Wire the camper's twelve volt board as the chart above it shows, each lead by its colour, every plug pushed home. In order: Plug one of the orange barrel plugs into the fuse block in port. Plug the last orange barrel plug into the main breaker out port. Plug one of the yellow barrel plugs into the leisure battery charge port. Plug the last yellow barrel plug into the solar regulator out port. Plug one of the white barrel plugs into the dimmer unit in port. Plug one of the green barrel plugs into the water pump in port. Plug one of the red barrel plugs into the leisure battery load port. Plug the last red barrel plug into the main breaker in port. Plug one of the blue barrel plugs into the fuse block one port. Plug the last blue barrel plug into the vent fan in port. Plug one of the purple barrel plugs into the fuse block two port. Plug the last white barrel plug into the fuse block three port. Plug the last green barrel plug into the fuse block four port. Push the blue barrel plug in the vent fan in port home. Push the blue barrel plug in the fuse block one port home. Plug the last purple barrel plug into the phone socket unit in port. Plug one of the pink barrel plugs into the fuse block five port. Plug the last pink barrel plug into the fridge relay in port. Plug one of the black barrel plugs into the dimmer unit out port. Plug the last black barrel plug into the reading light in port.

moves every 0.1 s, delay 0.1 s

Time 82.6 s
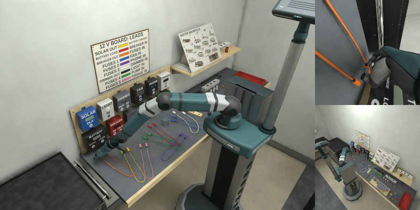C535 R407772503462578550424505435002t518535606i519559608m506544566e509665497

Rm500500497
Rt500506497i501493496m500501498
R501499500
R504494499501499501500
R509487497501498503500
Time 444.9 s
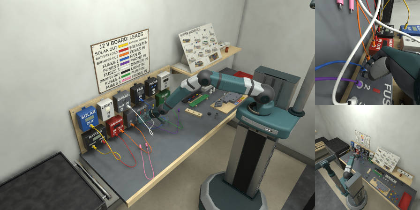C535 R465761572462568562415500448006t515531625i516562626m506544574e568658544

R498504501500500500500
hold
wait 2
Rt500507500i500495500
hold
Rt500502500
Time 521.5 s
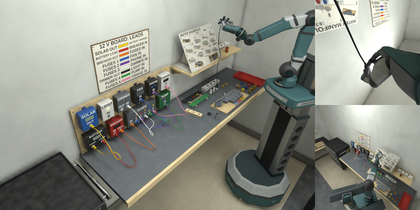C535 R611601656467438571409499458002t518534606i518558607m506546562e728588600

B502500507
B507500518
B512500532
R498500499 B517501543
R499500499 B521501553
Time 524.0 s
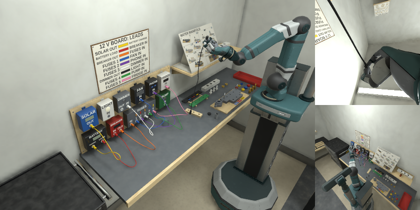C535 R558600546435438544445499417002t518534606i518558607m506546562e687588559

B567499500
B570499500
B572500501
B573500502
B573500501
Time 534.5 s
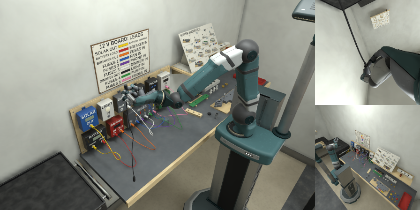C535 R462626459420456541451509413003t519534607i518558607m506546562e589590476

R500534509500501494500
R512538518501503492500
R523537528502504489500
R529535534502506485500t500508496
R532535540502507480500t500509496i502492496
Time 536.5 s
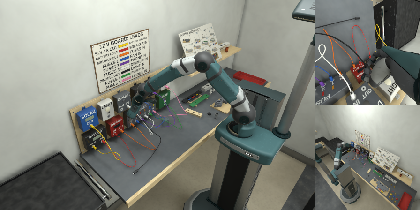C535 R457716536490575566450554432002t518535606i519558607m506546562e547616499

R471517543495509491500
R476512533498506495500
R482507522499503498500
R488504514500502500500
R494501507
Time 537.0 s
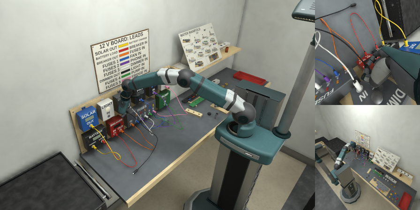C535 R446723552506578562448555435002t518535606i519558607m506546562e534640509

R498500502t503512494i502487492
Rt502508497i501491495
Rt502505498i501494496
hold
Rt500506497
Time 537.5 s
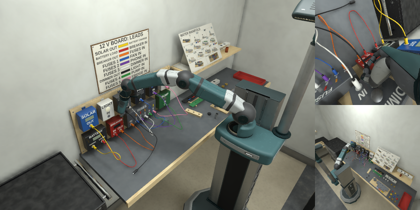C535 R445723552505578562448555435002t519534607i519558607m506546562e534641509

hold
hold
hold
R499500500502499503500
R499500500503499506500
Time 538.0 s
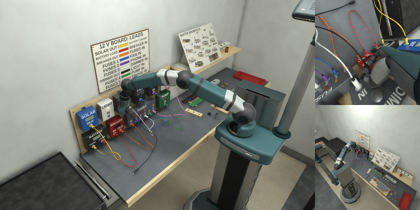C535 R445723552504578563447555435002t519534606i519558607m506546562e534640509

R498500502502499505500
R496500504501500502500
R495500505
R496500504
R498499503t500507497i501492496
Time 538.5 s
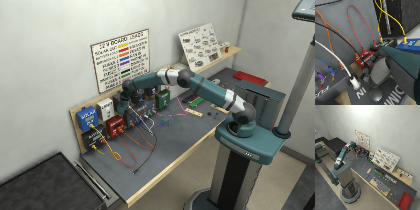C535 R444723554500576565445554436003t519535606i519559607m506546562e535639509

Rt500508496i502491495
Rt500510495i502490494
Rt500512495i502488494
Rt500513494i502487493
Rt500514493i502486492
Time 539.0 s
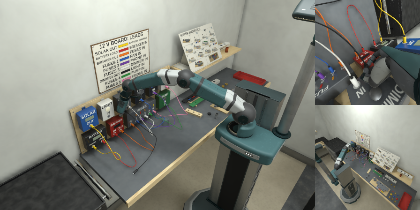C535 R444723554500576565445554436002t519535606i518559607m506546562e535639509

R498499502i503485491
hold
R497499504
R495500505500501500500
R494500506
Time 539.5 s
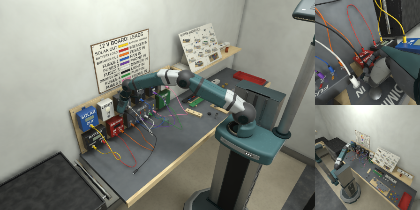C535 R443723554501577564445554436002t520535606i520558607m506546562e534641509

R493499507
R494499507
hold
hold
hold
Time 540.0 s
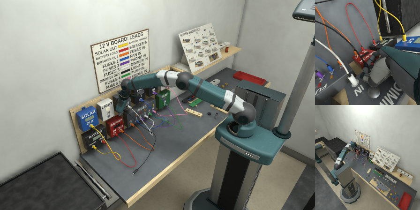C535 R442723555501576564445554436002t521535606i520558607m506546562e533643510

hold
R497500504
R496500505
hold
R496500505500501501500
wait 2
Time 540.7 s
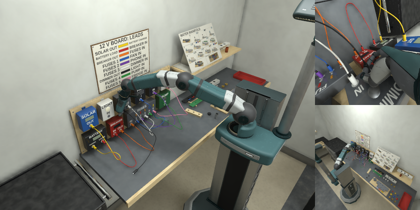C535 R442723555501576564445554437002t521535606i520558607m506546562e533643510

R497500504t498510495i501488493
Rt499504498i500496498
R499501503t500499500i499501500
R500500501t500497500i498503500
R499497499t500495500i499504500
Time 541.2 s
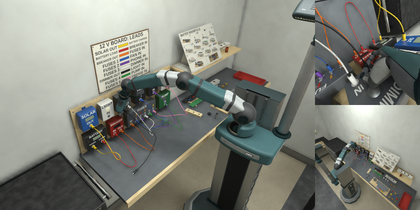C535 R442723556500576565444554437004t522534606i521560607m506546562e534642510

R500492494500499499500
R503485486500498500500t500498500
R508481480500497500500t498499500i499502500m500499505
R514480477500497500500t497499501i498502501m500498507
R518484476m500498507
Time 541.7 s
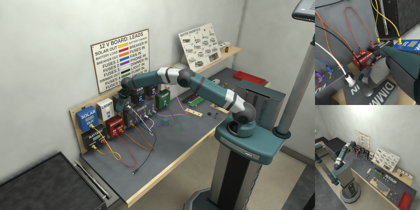C535 R444715549498576565447554435009t520530606i519564607m506544566e537632506

R516492477498502501500t498499500m500499507
R512502479497507502500i499500500
R509513478494515505500t499500500
R509523474491523507500m500500502
R512532467487529510500
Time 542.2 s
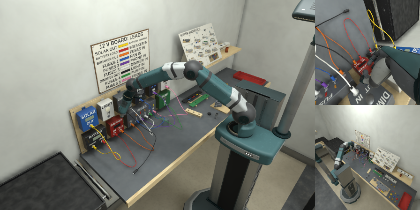C535 R451717538503580560434546441010t518529606i518565608m506543573e542623501

R514537462485534512500
R515540459482536513500
R515541458481536513500
R515541457479535513500
R515541457478534513500
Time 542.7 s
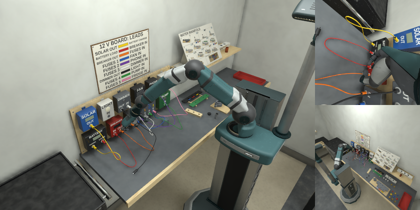C535 R459740514510597522401513490009t518529606i518565608m507543574e541621495

R516542457476533513500
R515542457475532513500
R515543457474531512500
R515541458473529511500
R514536463475525510500
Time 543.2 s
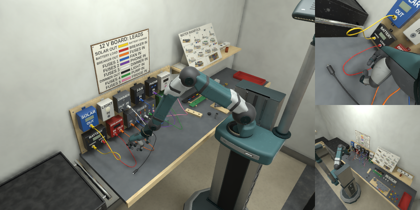C535 R466762490488596476410500544009t518529606i518565608m507543574e534631489

R512530469479520508500
R508522478484513506500
R504514485490508504500
R502506492495504502500
hold
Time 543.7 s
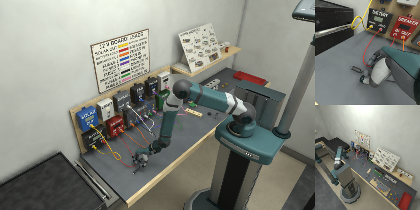C535 R469772479471586457422505563009t518529606i518565608m507543574e528642485

hold
R500500500500500500500
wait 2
R497503496500499500500
R494506492500498500500
R493511490500498500500
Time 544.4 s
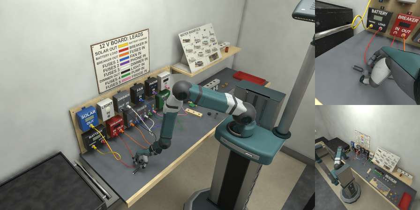C535 R469773478471586457422505562009t518529606i518565608m507543574e528643484

R493515491500498500500
R496515494
R498512497
R500507499
hold
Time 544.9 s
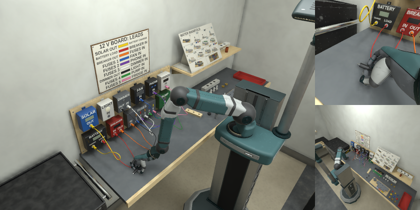C535 R466779475472586456421505561009t518529606i518564607m507543574e526649482

Rm500501500
Ri499502502
hold
Rm499500500
Rt500505500i500497502
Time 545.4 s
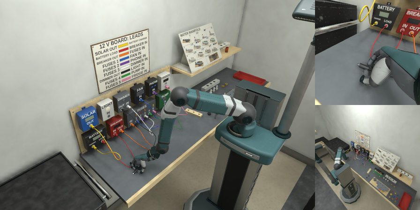C535 R466779475472586457420504560009t518529606i518563607m506544574e526649482

hold
Ri500496501
Rt500502500i500496501m501500500
Rt500499500i500496501
Rt500503497i500496498m500500499
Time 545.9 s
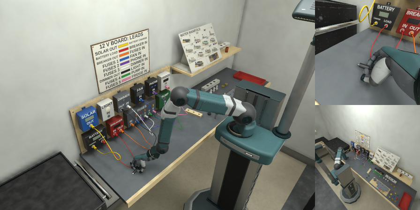C535 R466779475472586457421504561003t518533607i519559607m506543574e526649482

Rt501510494i502490495m500500497
Rt502516491i503486492
R501502498i502487494m500500497
R501496498t501514493m500500497
R501489499m500500497
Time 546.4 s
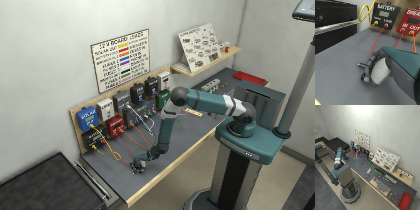C535 R466779475472586456420505560001t518535606i522558607m506544570e526648482

R500483499m500500497
R500483500t502509495i497493496m500500497
R500489500t502506497i496495498m500500497
R500496500m500500497
Rm500500497
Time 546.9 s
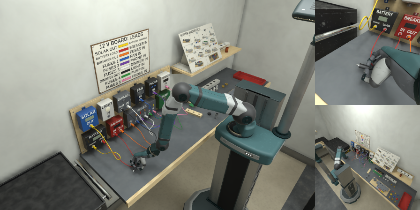C535 R466773475472586456421505561001t517534606i519558608m506544565e528643482

Ri501494497m500501498
hold
hold
R499495502497503499500
R497488506493508498500
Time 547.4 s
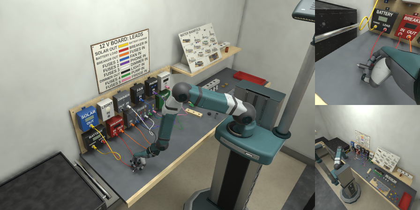C535 R466772475472585456422506562002t517534606i519558608m506545563e528642482

R495477513487516497500
R493466518482523496500
R491457523477530495500
R489453526475534495500t500508496i501492495
R486452529475536495500t500510495i502490494
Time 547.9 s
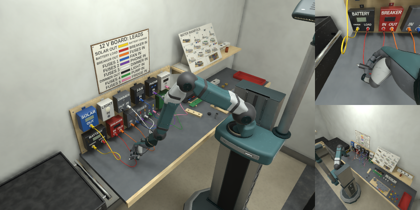C535 R461753484454570445457537582002t517534606i519558607m506545563e536627487

R483453532476536495500t500511494i502489493
R477458537477536495500t501513494i502488493
R472464542478537496500t501514492i500487492m500500499
R467470546480537497500t502515492
R464473547481535497500
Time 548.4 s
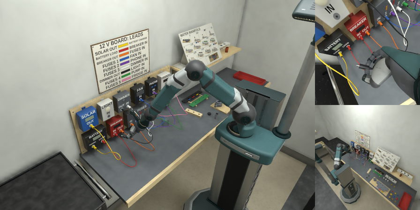C535 R445730507423552463519574565001t514535606i522557607m506545562e543619492

R464476547483533497500
R466479545485530498500
R471488537490523499500
R476495530494514499500
R483500520497507500500
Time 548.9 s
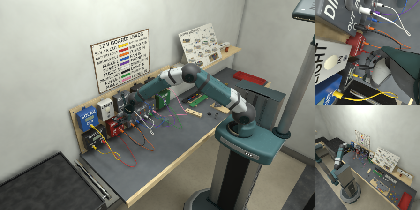C535 R429723527414550487543583536000t513535606i523557607m506545562e537628499

R489502513499503501500
R495502507500501501500t504512493i498489493
Rt503508496i497493496
R501500500500500500500t503505497i495496498
hold
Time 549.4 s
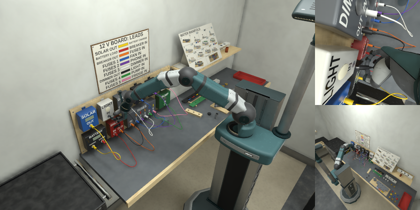C535 R427723530414549489543583535001t514535606i520557607m506545562e536632501

R500500500i500494496
Ri502493496
hold
hold
hold
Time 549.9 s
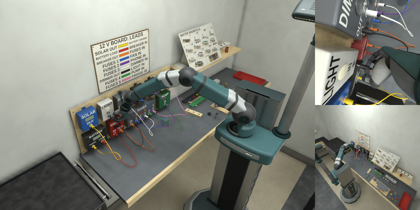C535 R427723530414549489543583535002t515535606i520558607m506545562e536632501

hold
hold
hold
hold
hold
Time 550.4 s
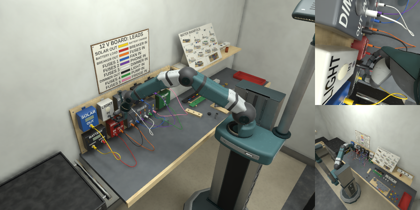C535 R427723530414549489543583535002t515535606i520558607m506545562e536632501

R499500501499500497500
R497499501498501493500
R495499502497501491500
R495499502497501492500
R496500503498501495500
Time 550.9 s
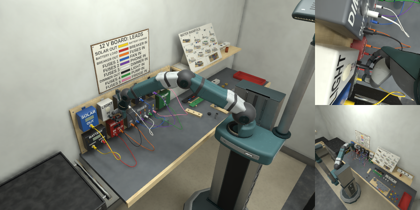C535 R426723530420558488552579531002t515535606i520558607m506545562e533638501

R496500504
R495499504
R495499504
Rt501507497i501492496
Rt501509496i501490494
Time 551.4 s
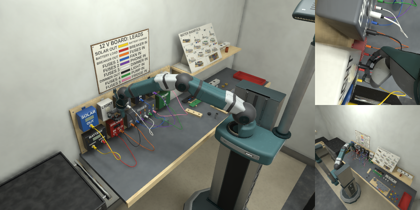C535 R424723532421560488554578531001t515535606i520558607m506545562e532641502

Rt501510496i501489494
Rt502512495i501488493
Rt503513494i502486492
Rt503513493i502485491
hold
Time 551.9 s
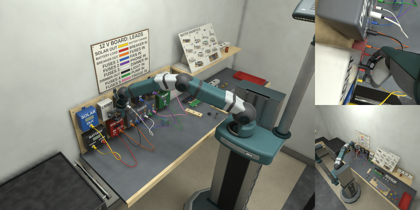C535 R424723532421560488554578531001t514536606i520558607m506545562e532641502

hold
hold
R495498503500500501500
R493498505
hold
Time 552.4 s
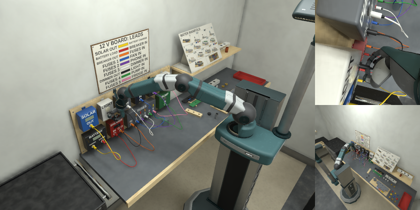C535 R424724532421560488554578530000t513536605i520558607m506545562e531643503

R495497504
R496497504
hold
hold
R494497504
